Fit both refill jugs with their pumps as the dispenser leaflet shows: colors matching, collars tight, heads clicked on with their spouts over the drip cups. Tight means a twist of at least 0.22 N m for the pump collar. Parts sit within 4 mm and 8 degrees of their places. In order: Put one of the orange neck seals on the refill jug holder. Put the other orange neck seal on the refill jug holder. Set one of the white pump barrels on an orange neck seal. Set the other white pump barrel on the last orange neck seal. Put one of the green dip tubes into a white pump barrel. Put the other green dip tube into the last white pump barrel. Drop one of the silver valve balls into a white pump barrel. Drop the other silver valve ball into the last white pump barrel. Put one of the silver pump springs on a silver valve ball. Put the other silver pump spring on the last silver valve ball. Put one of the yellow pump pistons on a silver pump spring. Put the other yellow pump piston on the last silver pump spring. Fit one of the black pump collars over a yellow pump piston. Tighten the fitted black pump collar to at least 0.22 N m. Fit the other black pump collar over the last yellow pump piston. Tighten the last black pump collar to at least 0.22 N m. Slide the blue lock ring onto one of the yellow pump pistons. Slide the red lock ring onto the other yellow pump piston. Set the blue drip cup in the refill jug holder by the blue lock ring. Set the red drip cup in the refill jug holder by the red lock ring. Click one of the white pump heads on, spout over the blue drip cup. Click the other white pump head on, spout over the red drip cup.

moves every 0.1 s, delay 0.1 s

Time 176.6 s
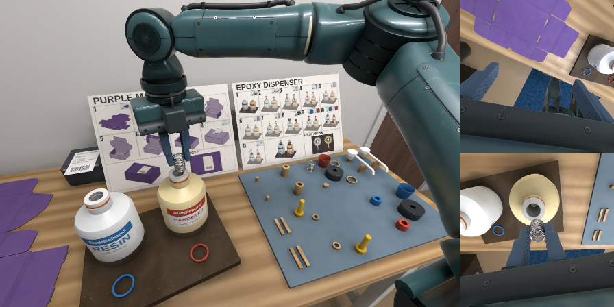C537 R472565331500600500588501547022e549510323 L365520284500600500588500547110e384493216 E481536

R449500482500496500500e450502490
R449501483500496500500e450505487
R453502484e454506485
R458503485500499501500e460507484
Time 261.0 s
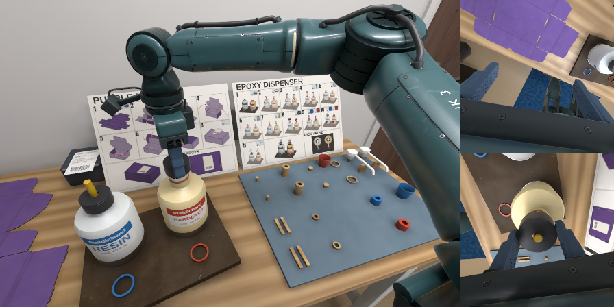C537 R472572336500600500460500592053e546514324 L365520284500600500588500547110e384493217 E481536

R500505500
R500505500
R500505500
R500505500
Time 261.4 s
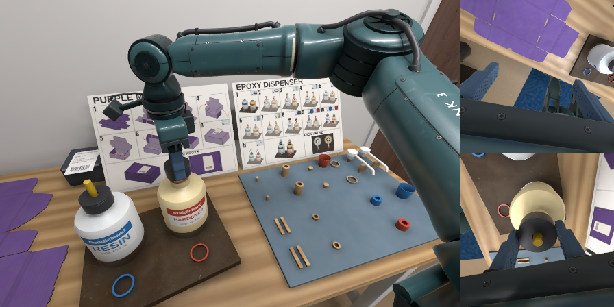C537 R472574336500600500460500592053e546515325 L365520284500600500588500547110e384493217 E481536

R500504500
R500503500
R500503500
R500503500
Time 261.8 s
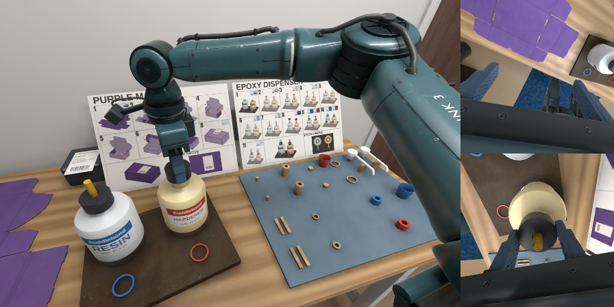C537 R472576335500600500460500592053e546516325 L365520284500600500588500547110e384493217 E481536

R500503500
R500503500
hold
hold
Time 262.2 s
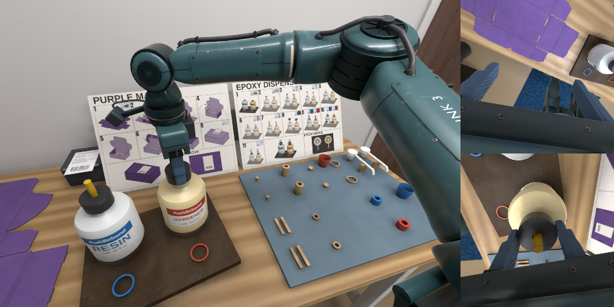C537 R472577336500600500460500592053e546516325 L365520284500600500588500547110e384493217 E481536

R500502500500521500500e499495498
R500502500500542500500
R500502500500549500500e498491496
R500502500500549500500
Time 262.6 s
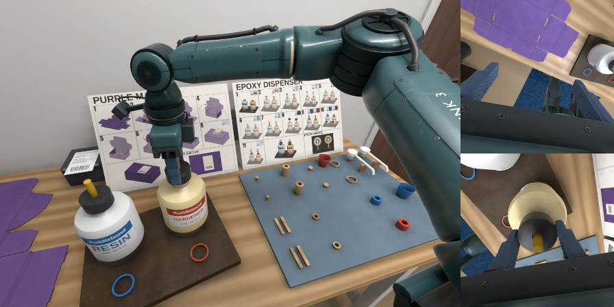C537 R472576336500600500508500600053e545513324 L365519284500600500588500547110e384493217 E481536

R500502500500550500500e497491496
R500502500500550499500
R500502500500550500500e497491496
R500502500500550500500
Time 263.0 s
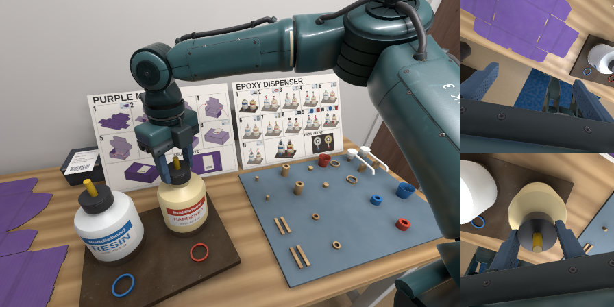C537 R472577336500600500573500568053e544509322 L365519284500600500588500547110e384493217 E481536

R500502500500550500500e496489494
R500502500500550500500
R500502500500550500500
R500502500500550500500e495489494
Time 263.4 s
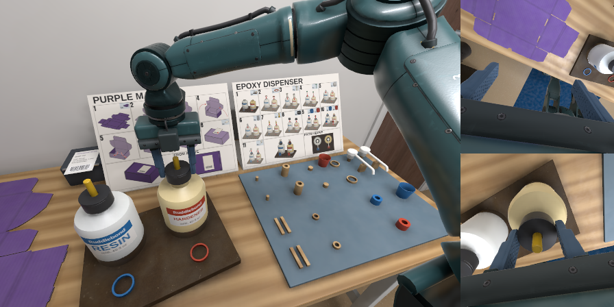C537 R472576336500600500600500500053e543505320 L365519284500600500588500547110e384493217 E481536

R500502500500550500500
R500502500500550500500e494488492
R499503500500550500500
R499503500500550500500
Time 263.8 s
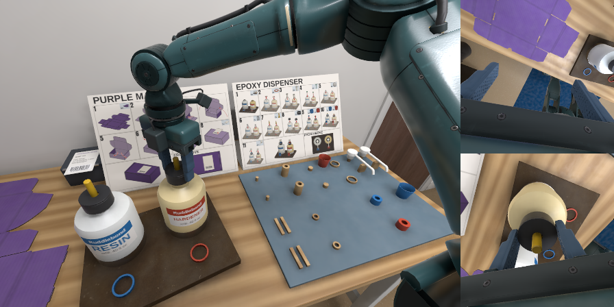C537 R472577336500600500579500439053e542501318 L365519284500600500588500547110e384493217 E481536

R499503500500550500500e492489491
R499503500500547500510
R499503500500529500500
R499502500500511500500
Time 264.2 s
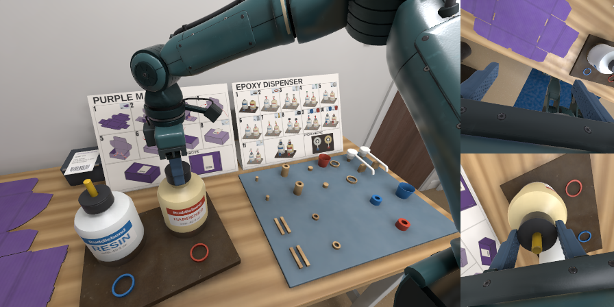C537 R472577336500600500522500403058e539497314 L365519284500600500588500547110e384493217 E481536

hold
hold
R500500500
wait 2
R500500500500477500500e502504503
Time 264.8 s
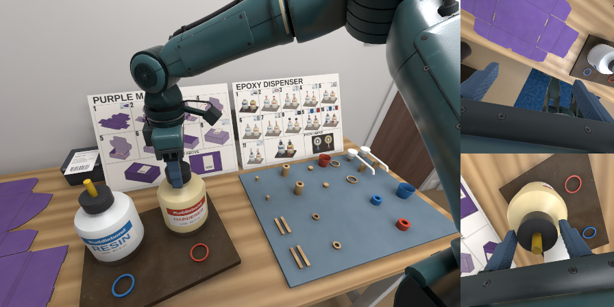C537 R472577336500600500518500402063e539496313 L365519284500600500588500547110e384493217 E481536

R500500500500455500500
R501500500500448500500
R500500500500448500500e506511509
R500500500500447499500
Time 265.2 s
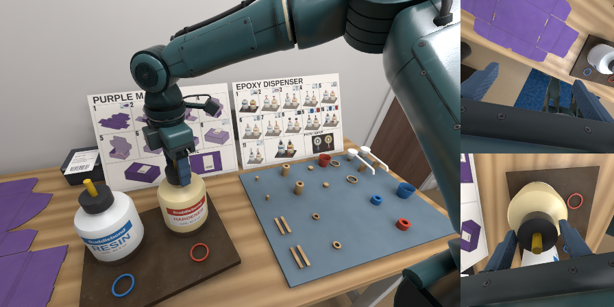C537 R472577335500600500565500424063e541500316 L365519284500600500588500547110e384493217 E481536

R500500500500447499500e504511507
R500501501500448500500
R500500500500448500500e504511507
R500500499500447500500
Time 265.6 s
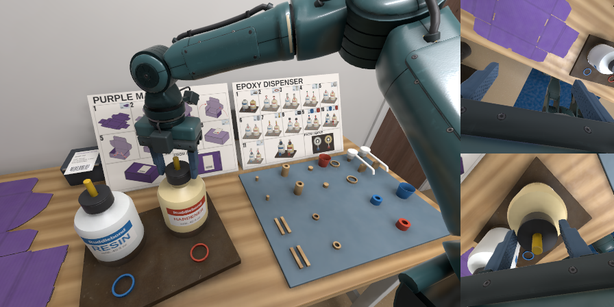C537 R472577336500600501600500494063e543505320 L365519284500600500588500547110e384493217 E481536

R500500500500447500500e503509505
R500501500500447500500
R499500500500447500500
R500500500500447499500e501511505
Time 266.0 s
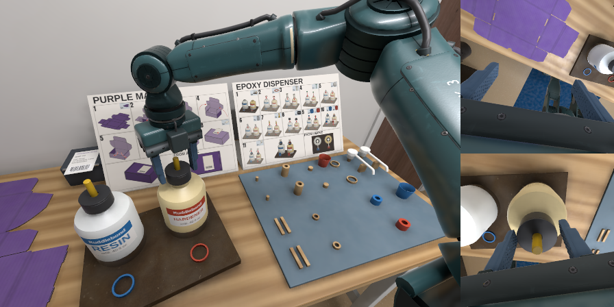C537 R472577335500600501567500574063e545511323 L365519284500600500588500547110e384493217 E481536

R500500501500448500500
R500500500500448500500e502507503
R500500499500447500500
R500500500500447500500e501507503
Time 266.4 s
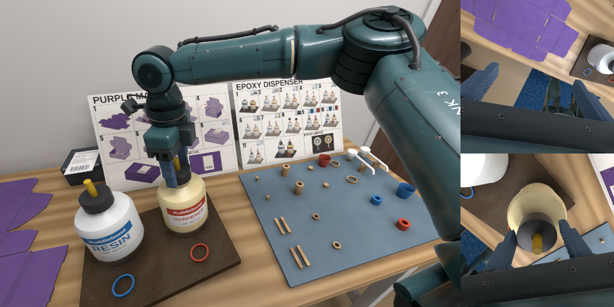C537 R472577336500600501494499600063e546515325 L365519284500600500588500547110e384493217 E481536

R500500500500447500500
R500500500500447500500
R500500500500447500500e500507502
R500500501501448500500
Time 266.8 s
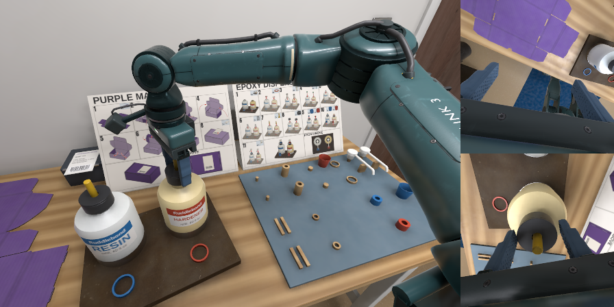C537 R472578336499600500424500565063e546519326 L365520284500600500588500547110e384493217 E481536

R500500500501448500500
R500500499500447500500e500506502
R500500500500447500500
R500500500500447500500
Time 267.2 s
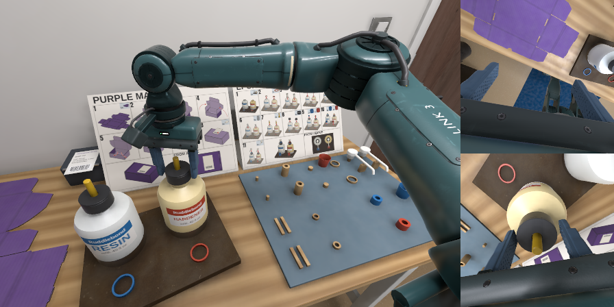C537 R472577336499600500400499502063e546521327 L365519284500600500588500547110e384493217 E481536

R500501500500447500500e499507502
R500500500500448500500
R500500500500451500500e498504501
R500500500500469500500
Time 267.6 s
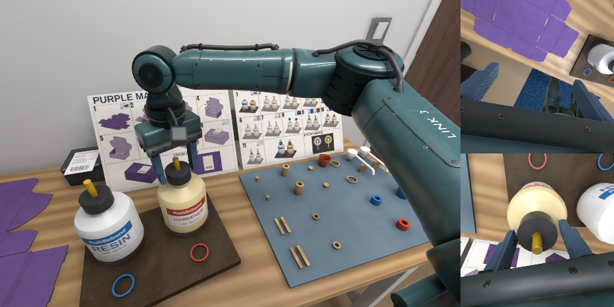C537 R472577336500600500429500430063e546524328 L365520284500600500588500547110e384493217 E481536

hold
hold
R500500500500500500485
hold
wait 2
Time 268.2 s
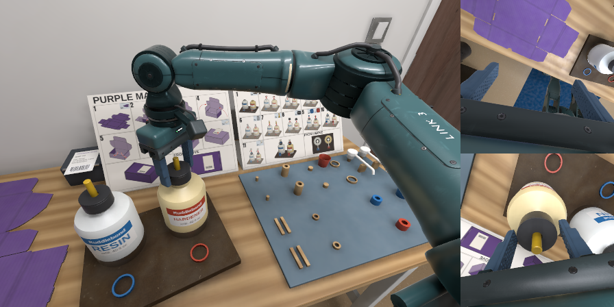C537 R472577336500600500451500413063e546525328 L365519284500600500588500547110e384493217 E481536

hold
hold
hold
hold
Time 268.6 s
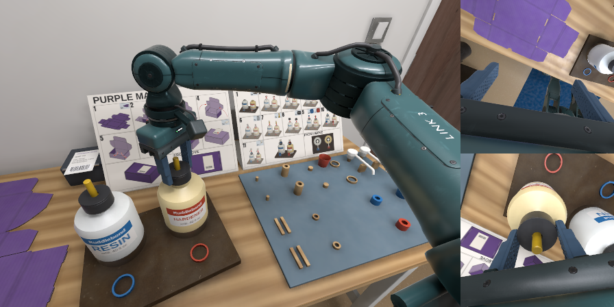C537 R472577336500600500451500413053e546525328 L365519284500600500588500547110e384493217 E481536

R500500500500500500493
R500500500500500500504
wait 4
R500500500500522500500
R500500500500544500500e499495499
R500501500500552500500
R500501500500552499500e499493498
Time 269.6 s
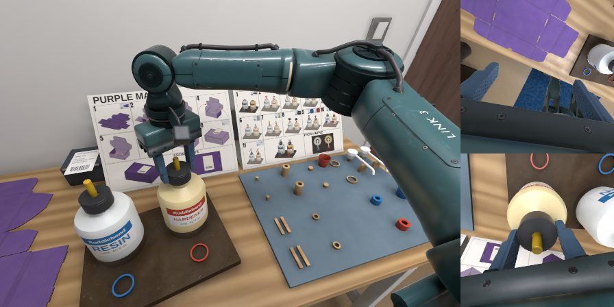C537 R472577336500600500414500449053e546523327 L365520284500600500588500547110e384493217 E481536

R500501500500552499500
R500501500500553499500e498493498
R500501499500553499500
R500501499500553499500e498491497
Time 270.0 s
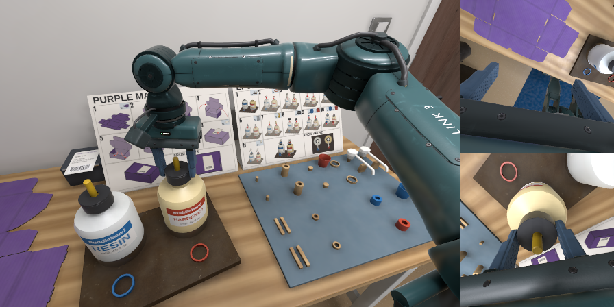C537 R472578336500600500403500526053e546520327 L365519284500600500588500547110e384493217 E481536

R500501499500552499500
R499501499499552499500
R499501500499553499500e498492497
R499501500499553499500
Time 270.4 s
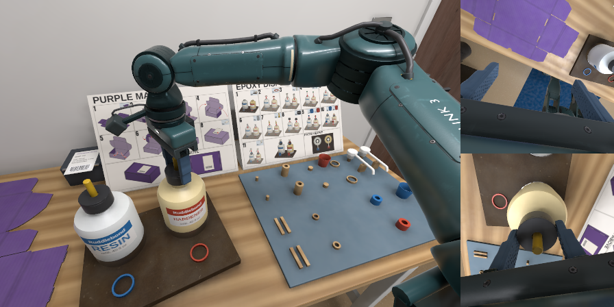C537 R472577336500600500442500581053e546518326 L365519284500600500588500547110e384493217 E481536

R499501500499552500500
R499501500499552500500e498490496
R499501500499553500500
R499501500499553500500
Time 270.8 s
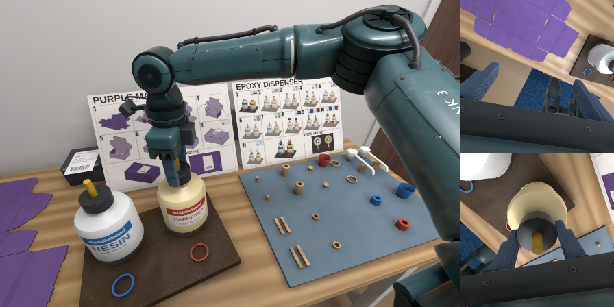C537 R472578336500600500517500599053e545514324 L365519284500600500588500547110e384493217 E481536

R499501500499552500500e497491496
R499501500499552500500
R499501500500553500500
R499501501500553500500e496490495
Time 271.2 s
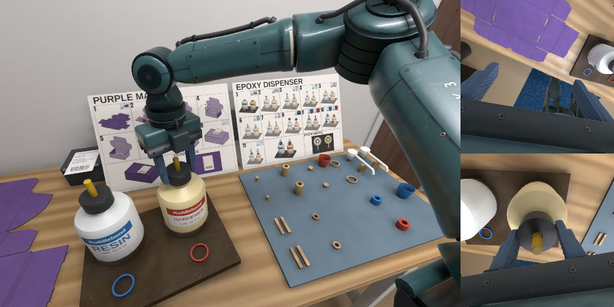C537 R472578336500600500582500557053e544510322 L365519284500600500588500547110e384493217 E481536

R499501501500552500500
R499501501500552500500e496489493
R500501501500553500500
R500501501500553500500e495488492
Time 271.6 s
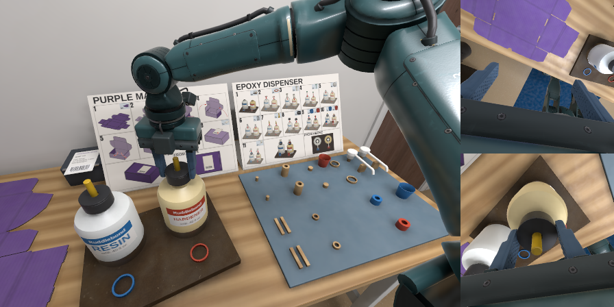C537 R472578335500600500598500482053e543505320 L365519284500600500588500547110e384493217 E481536

R500501501500553500500
R500501501500553500500
R500501501500552500500e492487490
R500501501500548499510
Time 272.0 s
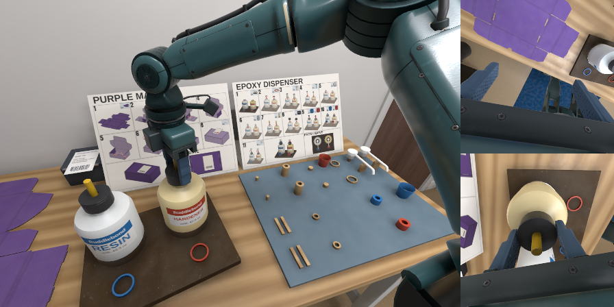C537 R472578336499600500547500412053e540498315 L365519284500600500588500547110e384493217 E481536

R500501501500531499509
R500500500500511500500
hold
hold
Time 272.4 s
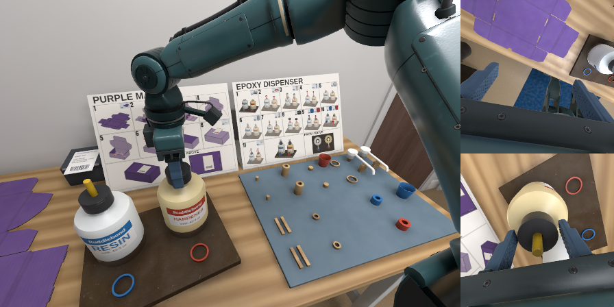C537 R472578336500600500521500402062e539497314 L365519284500600500588500547110e384493217 E481536

hold
R500500500500478500500
R500500500500456500500e506509508
R500500500500448500500
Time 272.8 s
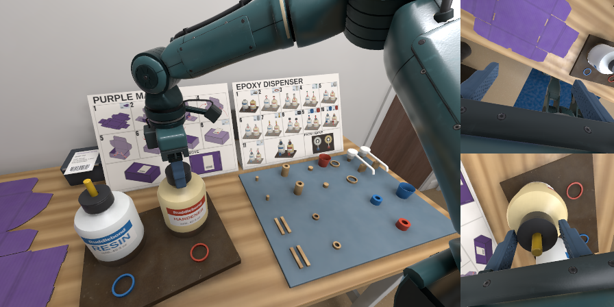C537 R472578336500600500543500410062e539498315 L365519284500600500588500547110e384493217 E481536

R500500500500447500500
R500500500500447500500e506512508
R500500500500448500500
R500500500500448500500e504510506
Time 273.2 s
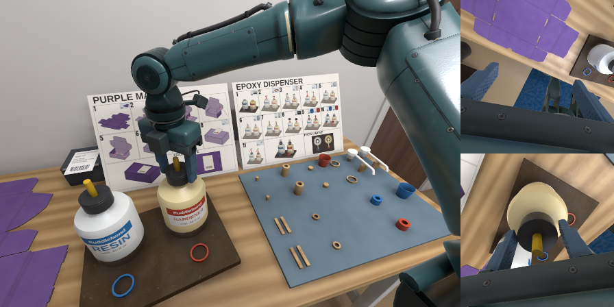C537 R472578336500600500597500477062e543504319 L365519284500600500588500547110e384493217 E481536

R500500500500448500500
R500500500500448500500
R500500500500447500500e503511506
R500500500500447500500
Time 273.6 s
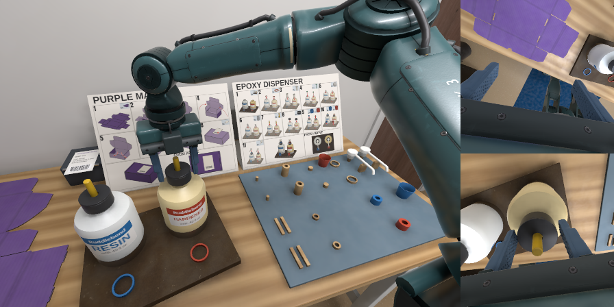C537 R472578336500600500590500544062e544508322 L365519284500600500588500547110e384493217 E481536

R500500500500448500500e502509504
R500500500500448500500
R500500500500447500500e501508504
R500500500500447500500
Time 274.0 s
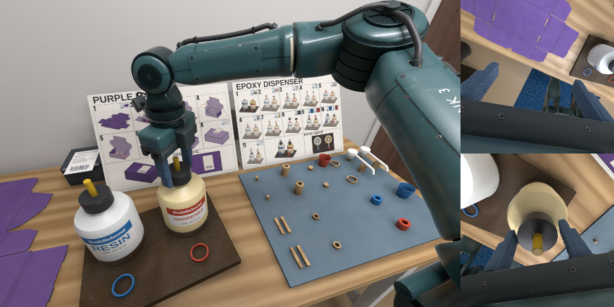C537 R472578336500600500522500598062e545514324 L365519284500600500588500547110e384493217 E481536

R500500500500448500500e501508503
R500501500500448500500
R500500500500448500500e500508503
R500500500500448500500
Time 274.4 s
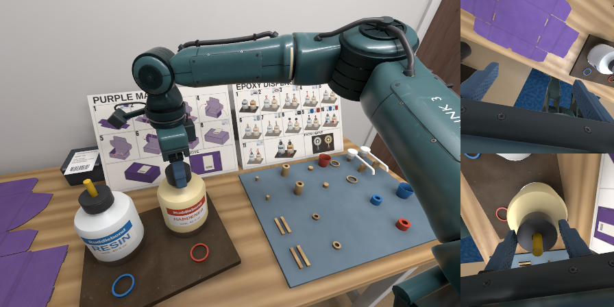C537 R472578336500600500455500589062e546517325 L365519284500600500588500547110e384493217 E481536

R500500500500447500500e500506502
R500500500500447500500
R499500500500448500500
R500500500500448501500e501506502
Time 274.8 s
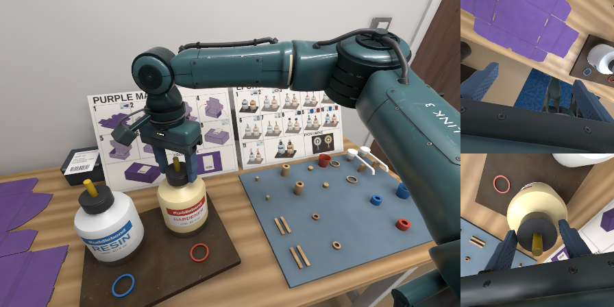C537 R472578336500600500402500521062e546521327 L365520284500600500588500547110e384493217 E481536

R500500500500447501500
R500500500500447500500
R500500500500448500500e500505501
R500500500500448500500
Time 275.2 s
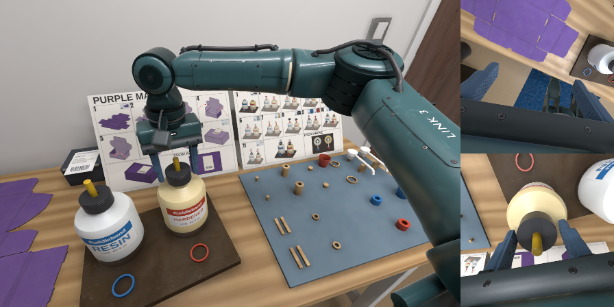C537 R472578336500600500412500453062e546523327 L365520284500600500588500547110e384493217 E481536

R500500500500451500500
R500500500500469500500e500501500
hold
hold
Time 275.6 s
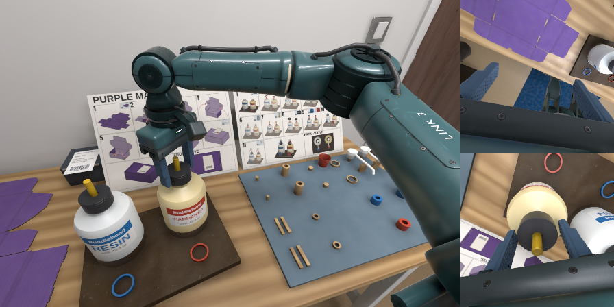C537 R472578336500600500451500413062e546524328 L365519284500600500588500547110e384493217 E481536

R500500500500500500486
hold
hold
hold
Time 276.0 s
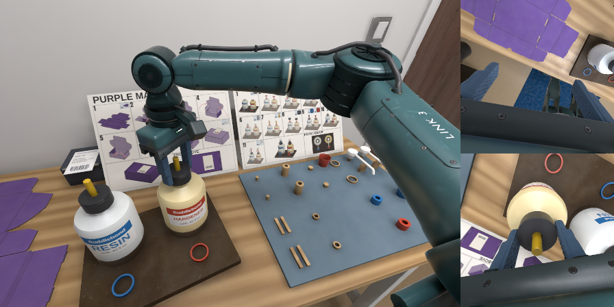C537 R472578336500600500451500413052e546524328 L365519284500600500588500547110e384493217 E481536

hold
R500500500500500500494
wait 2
R500501500500522500500
R500501500500544500500
R500501500501552500500e500494499
R500501500501553500500
